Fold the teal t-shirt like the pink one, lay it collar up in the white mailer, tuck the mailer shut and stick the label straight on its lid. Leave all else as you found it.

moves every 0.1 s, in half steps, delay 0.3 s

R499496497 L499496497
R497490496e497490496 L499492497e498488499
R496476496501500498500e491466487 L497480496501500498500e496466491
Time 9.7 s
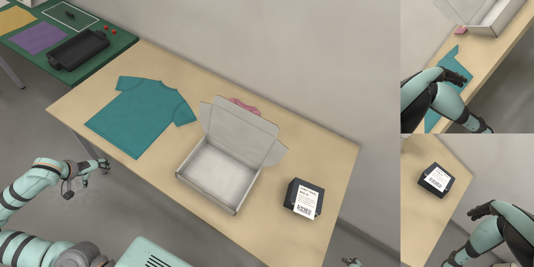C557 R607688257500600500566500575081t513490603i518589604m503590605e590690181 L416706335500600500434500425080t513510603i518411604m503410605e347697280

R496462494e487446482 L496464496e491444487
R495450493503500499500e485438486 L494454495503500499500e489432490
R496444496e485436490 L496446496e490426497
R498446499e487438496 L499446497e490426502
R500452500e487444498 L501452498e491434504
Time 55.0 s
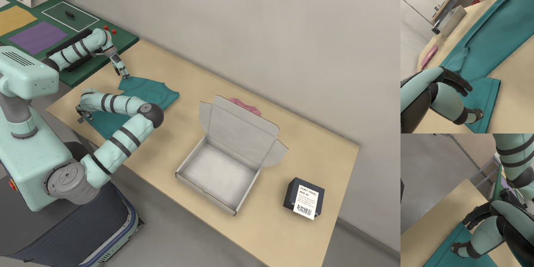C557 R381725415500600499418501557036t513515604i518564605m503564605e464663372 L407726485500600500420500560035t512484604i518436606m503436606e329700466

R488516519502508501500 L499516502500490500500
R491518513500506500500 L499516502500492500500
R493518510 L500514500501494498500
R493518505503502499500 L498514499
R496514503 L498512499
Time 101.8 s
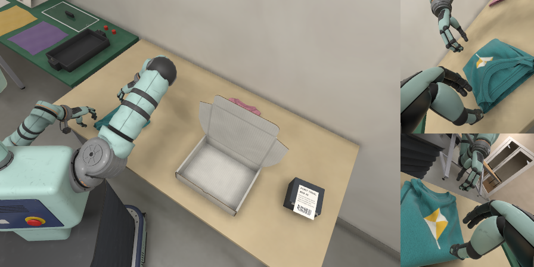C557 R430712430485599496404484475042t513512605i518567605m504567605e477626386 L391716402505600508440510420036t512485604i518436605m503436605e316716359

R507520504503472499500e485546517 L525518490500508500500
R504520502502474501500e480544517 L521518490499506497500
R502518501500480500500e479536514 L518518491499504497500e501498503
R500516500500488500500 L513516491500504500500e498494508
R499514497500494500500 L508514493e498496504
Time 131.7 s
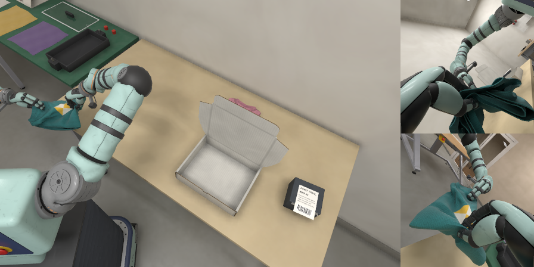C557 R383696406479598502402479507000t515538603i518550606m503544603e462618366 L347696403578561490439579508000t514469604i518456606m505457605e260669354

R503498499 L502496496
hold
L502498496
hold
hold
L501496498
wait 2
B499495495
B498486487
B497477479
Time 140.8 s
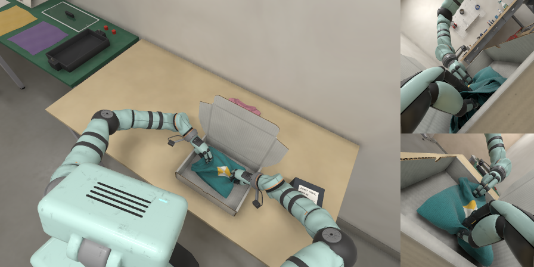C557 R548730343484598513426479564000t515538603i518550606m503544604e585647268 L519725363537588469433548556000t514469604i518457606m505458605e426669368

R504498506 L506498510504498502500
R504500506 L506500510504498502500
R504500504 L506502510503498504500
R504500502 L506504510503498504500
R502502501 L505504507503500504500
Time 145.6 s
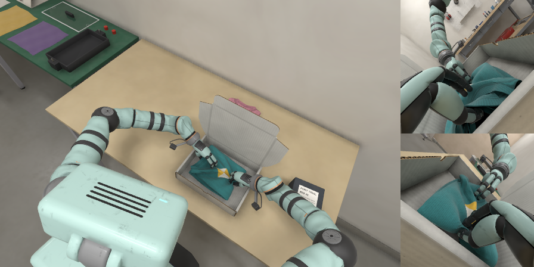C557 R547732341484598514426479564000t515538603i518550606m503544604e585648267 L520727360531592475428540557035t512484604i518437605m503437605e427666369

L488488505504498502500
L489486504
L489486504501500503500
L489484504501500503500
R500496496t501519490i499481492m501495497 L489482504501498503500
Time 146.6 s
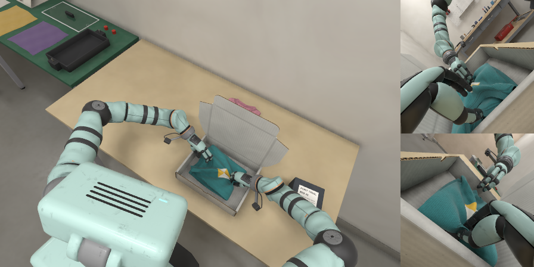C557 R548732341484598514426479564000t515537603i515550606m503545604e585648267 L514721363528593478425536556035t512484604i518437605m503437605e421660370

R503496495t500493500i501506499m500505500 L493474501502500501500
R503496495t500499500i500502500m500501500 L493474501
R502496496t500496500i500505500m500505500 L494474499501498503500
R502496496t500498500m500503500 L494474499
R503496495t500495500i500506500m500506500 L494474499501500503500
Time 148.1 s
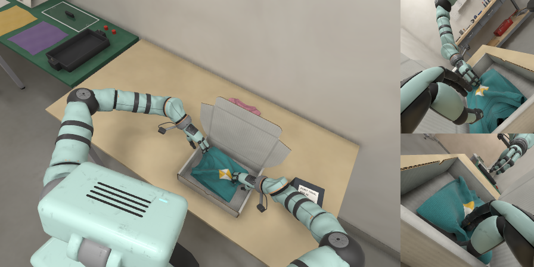C557 R551729338486598512426482564031t512517604i518561605m503561605e586644265 L509705365523596484421528555035t512484604i518437605m503437605e416645370

R506472492497500496500 L489482499504498504500
R504470491496500498500 L488482496503498504500
R502466492496498498500 L488482496503498504500
R504462491497498496500 L487482498504498506500
R504460491 L490482497504498506500
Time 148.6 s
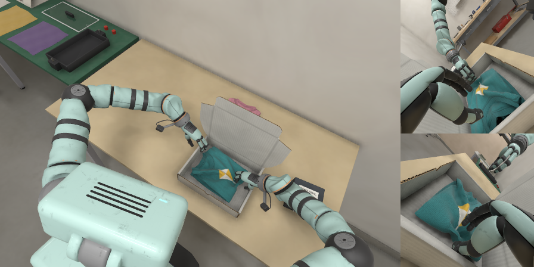C557 R553723337489599510425485565030t512518604i518561605m503561605e586638263 L507701365519597487419523554035t512484604i518437605m503437605e414640369

R504460491499500497500 L489482495503498504500
R504460488496500498500 L488482496503498504500
R503460490496500498500 L487484498502498505500
R503462490 L490486497502498505500
R502464492499500497500 L491488496503498504500
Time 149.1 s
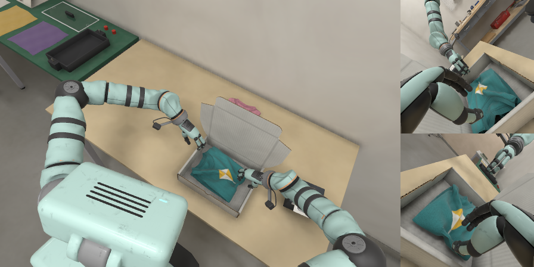C557 R555713335491599508424488564030t512518604i518561605m503561605e585629261 L504696365515598491417518553035t512484604i518437605m503437605e412635368

R502470492497500496500 L493488496503500504500
R501480494 L495492497
hold
hold
hold
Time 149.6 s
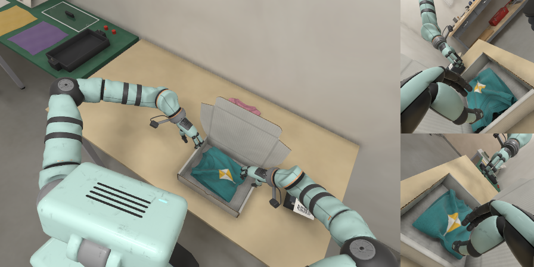C557 R555704333494600506424491565030t512518604i518561605m503561605e583620258 L501694365512599493416514552035t512484604i518437605m503437605e410632367

hold
R498486495t500497500i500503500m500503500 L510500494t500503500i500497500m500497500
R498474495499502502500t500495500i500505500m500505500 L520506492502500501500t500508500i500492500m500492500
R500466496499508506500 L524512492503500504500t500514500i500487500m500487500
R501462494498512508500 L528516489t500514500i500486500m500486500
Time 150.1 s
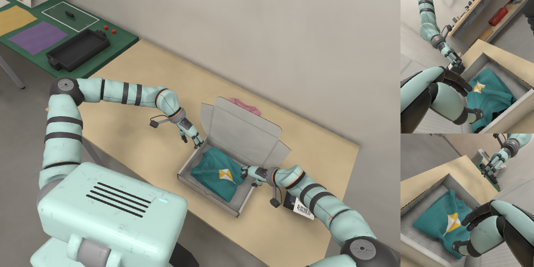C557 R556704333493600506424491565030t512518604i518561605m503561605e583620258 L501694365511599493416514552035t512484604i518437605m503437605e410632367

R501458494497516510500 L530518488502500501500
R500454496498518513500 L532520489504500502500e543502503
R501450498497518514500 L532524489503500504500m500499500
R501448498496518513500 L532526489
R502444501496520513500 L530532488504502502500
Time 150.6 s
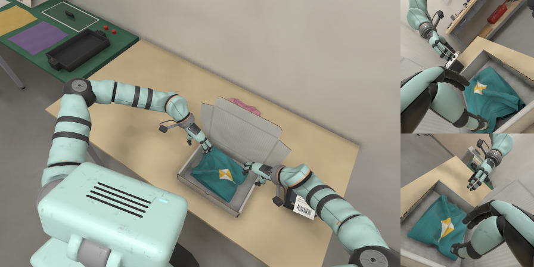C557 R556694332487599505432487573040t512514604i518566605m503566605e583615253 L509699363509599494416511553066t512500605i518421605m503421605e418633368

R501440503497522514500 L528534489504502502500
R501440503497522514500e497486479 L527534491504500502500
R502438505497522514500e499490479 L524536492503500504500
R503438508496522516500e498492486 L520538492503500504500
R504438511496522516500e495488488 L517538493
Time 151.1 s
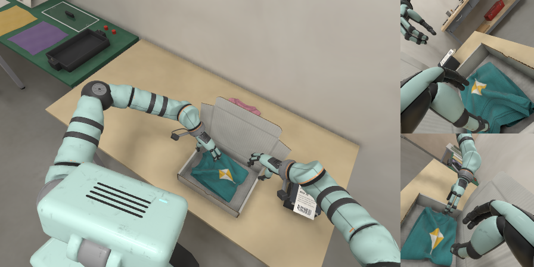C557 R556679332475597506450482585040t512513604i518566605m503566605e581608247 L518708360506600496416507554068t512501604i518420605m503420605e430636368

R503438513496522516500e493486492 L514536494504500502500
R504438515495524515500e494490495 L510536494
R505442518495524515500 L507536495504502502500
R505444521496524516500 L506534496503502504500
R505448521496524516500 L504528497
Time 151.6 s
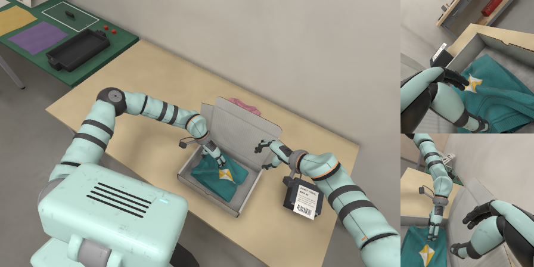C557 R557662336462592509473479594040t512513604i518566605m503566605e580604241 L524719359503600498416504554068t512501604i518420605m503420605e439642368

R507454521496524516500 L501526498502500501500
R506456523497524514500 L499522497502500501500
R506462523497522514500 L499516497502500501500
R505478513500514509500 L499508497502500501500
R501492503
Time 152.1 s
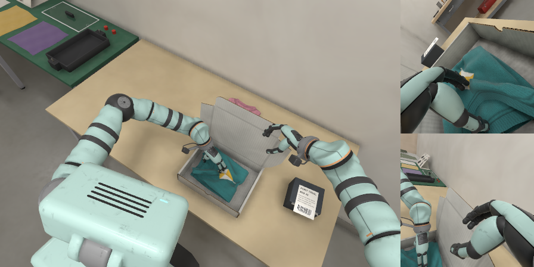C557 R559649342451586515498482598040t512513604i518566605m503566605e576600241 L525729358501600500417501555068t512501604i518420605m503420605e444648367

R498496499500500500500
hold
hold
R502486510499510506500 L496488498m500499500
R507476521497520514500 L496478498
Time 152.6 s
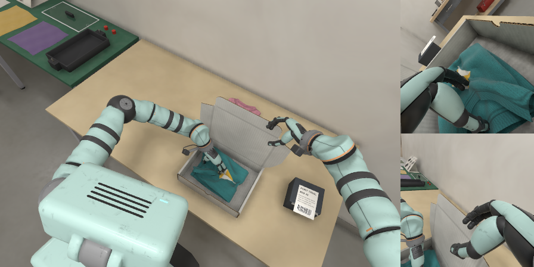C557 R560645345447583519508483598040t512513604i518566605m503566605e574598243 L525731358500600500417500555068t512501604i518420605m503421605e445649367

R507476526496524516500 L496472500
R505482525496524513500 L496468500
R505488525496522513500 L493462501
R506492523497522514500 L487460503
R505494522498522513500 L487458505
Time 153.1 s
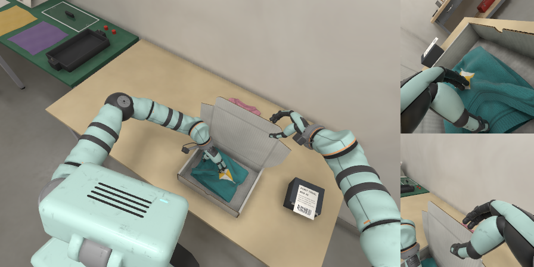C557 R562641350443578525523487596040t512513604i518566605m503566605e572596245 L525726358500600500417500555068t512501604i518420605m503420605e444647367

R501500521496520512500 L484458505
R502504519496518512500 L479454507498500499500
R500506518498518513500 L473454509497498496500t500497500i500503500m500503500
R498508517499518511500 L470454512496498491500t500495500i500506500m500505500
R496512513497516510500 L466454514494496490500t500495500
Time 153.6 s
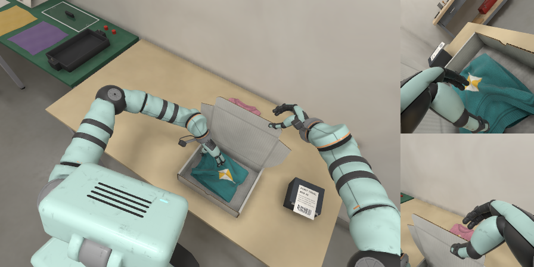C557 R563640357439571534543495590040t512513604i518566605m503566605e568594250 L521716360500600500416500555068t512501604i518420605m503420605e439639368

R495512511 L462456519493496487500t500495500i500506500m500505500
R495512511 L459458520491496487500t500495500i500504500m500505500
R493514510 L456460521491494487500m500501500
R495512506 L455462522492494485500t501486500i500509500m500504500
R494510504e496504516 L454464522490494484500t500498500i500502500m500501500
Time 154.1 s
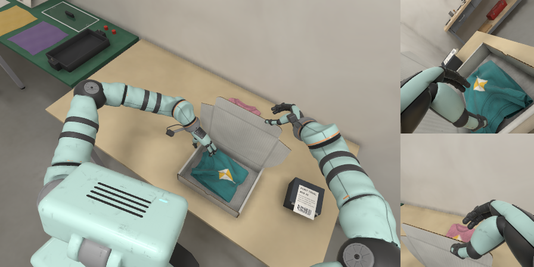C557 R563644362437567540554500584040t512513604i518566605m503566605e566594254 L513703364510599495415511552056t512495604i518427605m503426605e425635369

R492510503e495504515 L453466523490494484500t500501500i500499500m500502500
R489512504500502500500 L453470523492496485500
R488514505 L454474524492496485500
R483514507 L457476523490494484500
R479518510e496508522 L460480522492494485500
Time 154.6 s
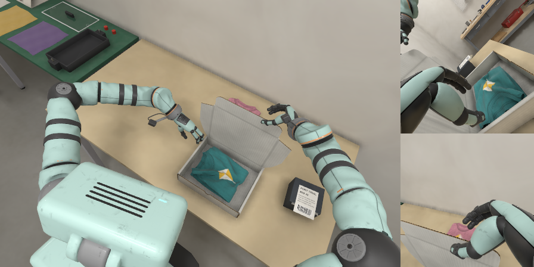C557 R561648364437567540554500584040t512513604i518566605m503566605e566595257 L500694371525596488415528545047t513490605i518431605m503429605e406637367

R479520512e495510524 L463482520492494485500
R479518510e496512522 L466484519491496487500
R483516507e497512519 L470488516493496487500
R486512506e498510517 L477488511494496490500
Re498506513 L488492505496498494500
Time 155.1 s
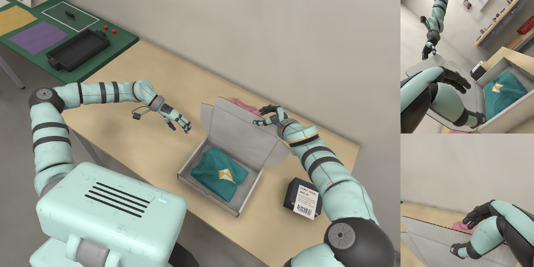C557 R556653368438567540555500584040t512513604i518566605m503566605e565597261 L489688378540590482418544538049t512492605i518430605m503429605e393640363

R499500497
R500498496
hold
hold
hold
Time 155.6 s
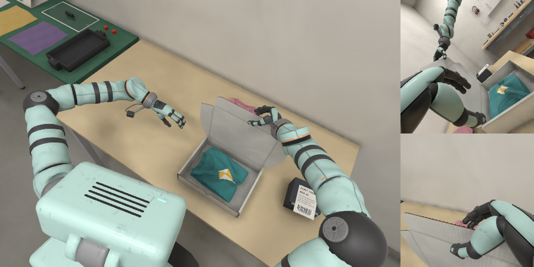C557 R553656370438567540555500584040t512513604i518566605m503566605e564598264 L485687380546586480421550535049t512492605i518430605m503429605e389641361

R502496496
L502496496
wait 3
Rt500502500i500499500
Rt501506500i500497500m500498500
Rt500502500i500498500
Rt500503500i500498500
Rt500507499i500495500m500497500
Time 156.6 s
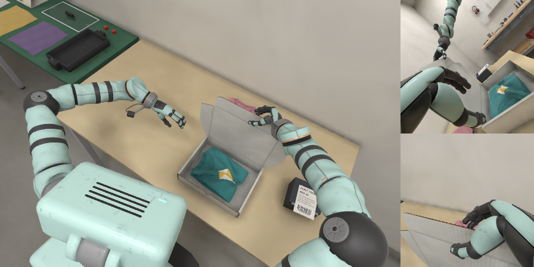C557 R554656369438567540555500584039t512514604i518566605m503566605e564598264 L486687380546587480421550535049t512492605i518430605m503429605e389641361

Rt500502500i500496500m500496500
Rt500504500m500498500
Rt500498500m500498500
Rt500499500i500499500
R502496496t500504499i500496499m500498499
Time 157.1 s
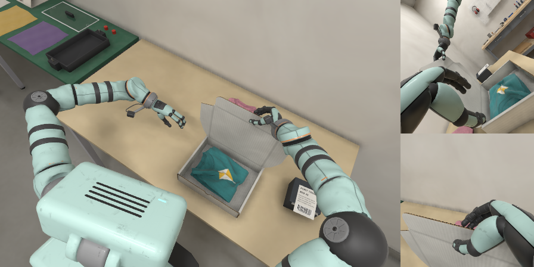C557 R554656369438567540555500584028t513520604i518560605m503561605e564598264 L486687380546587480421550535049t512492605i518430605m503429605e389641361

Rt500499500i500499500m500499500
Rt500504500i500498500m500498500
Rt501508498i500495499m500497499
R500498496t501512497i499492498m500496499
Rt500499500i500501500m500500501
Rt499494502i500504501m500500501
Rt499495503i500502502m500499501
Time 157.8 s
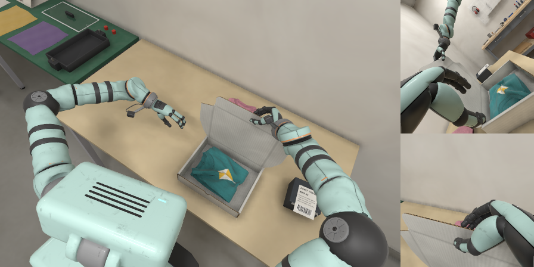C557 R554656369438567540555500584018t513526603i518555604m503558604e564598264 L486687380546587480421550535049t512492605i518430605m503429605e389641361

Rt500499501i500500501m500499500
Rt501506498i500495499m500497499
Rt500501500i500499500m500498500
Rt500502500i500497500m500497500
Rt500499500i500501500m500501500
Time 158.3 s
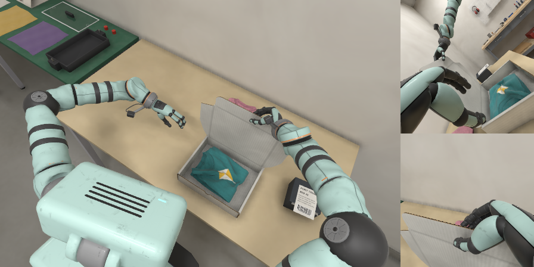C557 R554656369438567540555500584019t513524605i517555606m503556605e565598264 L486687380546587480421550535049t512492605i518430605m503429605e389641361

Rt500505499i500496499m500498500
Rt499500500i500499500m500499500
Rt500504499i500496499m500498499
Rt501508498i500494499m500497499
Rt500501501i500498501m500496501
Rt500499501i500501501m500500501
R502496496t500503499i500498499m500498499
Rt501511496i500492497m500495498
